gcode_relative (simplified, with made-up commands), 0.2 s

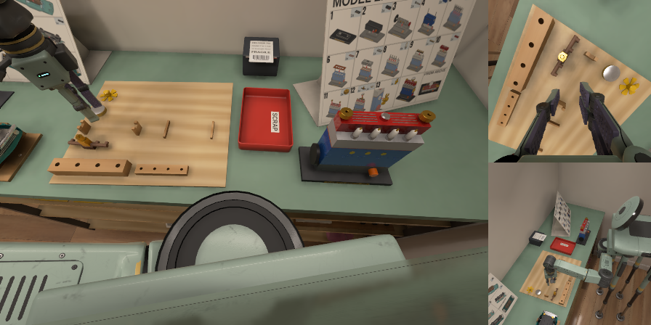R 607 311 107, 1 0 -100, 94 34 1, 35. Base. Head -8 61. Camera 221 -9 449, 48 -7 -88, -15 -99 0

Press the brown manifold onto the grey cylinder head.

G91 G1 X-22.4 Y31.4 Z0.0 A0.0 B0.0 C18.2 S34.7
